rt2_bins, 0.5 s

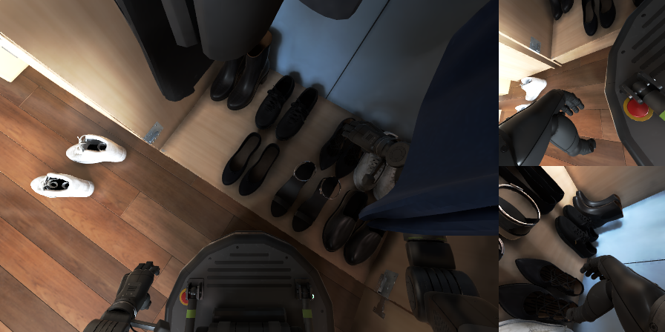R 571 -377 155, 25 -31 -92, 71 70 -5, 75, tips 15 2 125, 21 92 126, 4 92 125, -12 93 122, -28 94 108. L 113 287 170, -33 12 -94, -94 1 33, 63, tips 15 -8 124, 21 -86 125, 4 -86 125, -13 -86 122, -27 -88 110. Base. Head 0 46. Camera 312 -1 870, 23 0 -97, 0 -100 0

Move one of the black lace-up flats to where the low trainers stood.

0 134 136 132 111 117 165 55 128 128 128 128 128 128 128 128 128 128 128 128 128 128 128 128 128 128 128 128 128 87 128 128 128 128 128 128 128 128 128 128 128 128 128 128 128 128 128 128 128 128
